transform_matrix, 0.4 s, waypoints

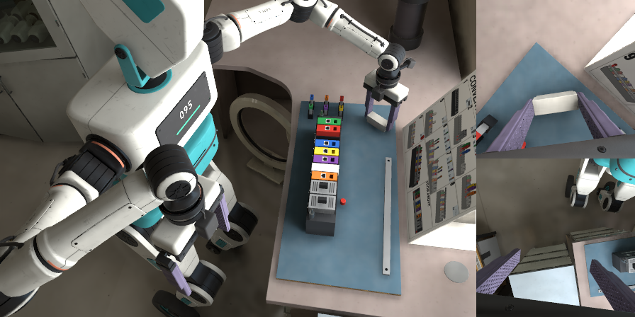R 360 -275 412, 0 0 -100, 0 100 0, 128. L 479 512 39, 0 0 -100, 93 -37 0, 76. Base. Camera 658 -513 1138, -38 50 -78, 87 48 -11
right matrix: -1.000 0.000 0.000 0.360 0.000 1.000 0.000 -0.275 0.000 0.000 -1.000 0.412; gripper: 0.128
left matrix: 0.374 0.927 -0.003 0.479 0.927 -0.374 0.000 0.512 -0.001 -0.003 -1.000 0.039; gripper: 0.076
base: 0.000 0.000 0.000

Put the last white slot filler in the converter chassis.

left matrix: 0.281 0.960 0.003 0.462 0.960 -0.281 0.001 0.480 0.002 0.002 -1.000 0.109; gripper: 0.063
